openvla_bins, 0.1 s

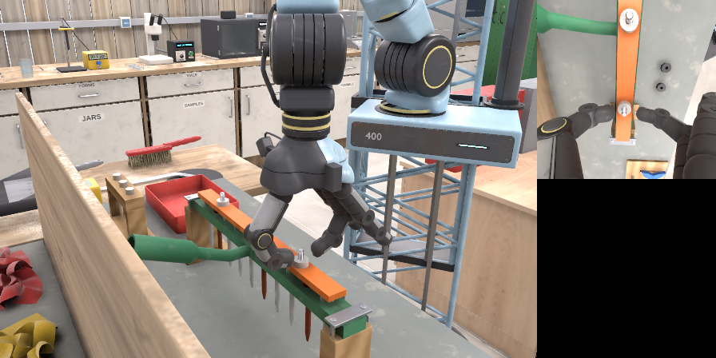R 48 108 659, 1 93 36, 85 -19 49, 32, tips 0 -30 158, 30 121 160, 0 25 159, -30 122 160. Camera 495, -1 -93 -36

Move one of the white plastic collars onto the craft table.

128 128 128 128 128 128 51 128 128 128 128 128 128 128 128 128 128 129 127
